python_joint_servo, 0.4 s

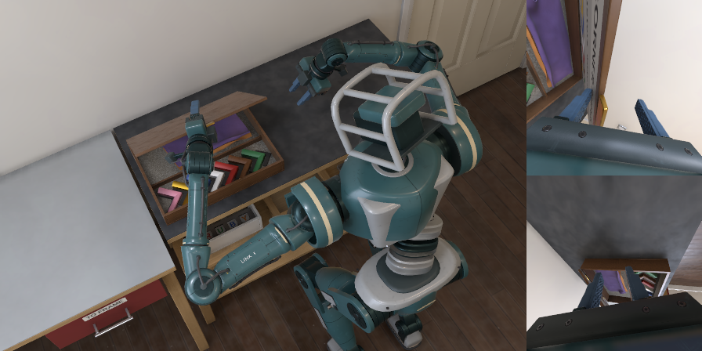R joints 87 25 -68 104 82 -81 -16, 470 17 160, 28 43 -86, -95 1 -30, 40. L joints 115 101 -90 129 89 -39 -72, 447 336 280, 89 -36 -28, 29 -1 96, 77. Torso joints 264. Base. Camera -603 589 1521, 53 -21 -83, -47 -88 -8
right.servo_j([1.526, 0.442, -1.194, 1.816, 1.429, -1.422, -0.271])
right.gripper.move(0.040)
left.servo_j([2.000, 1.761, -1.565, 2.257, 1.560, -0.675, -1.249])
left.gripper.move(0.077)
torso.move(0.264)
base.move(0.000, 0.000, 0.000)

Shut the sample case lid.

right.servo_j([1.527, 0.442, -1.194, 1.817, 1.429, -1.423, -0.269])
left.servo_j([2.032, 1.899, -1.650, 2.216, 2.069, -0.863, -1.680])
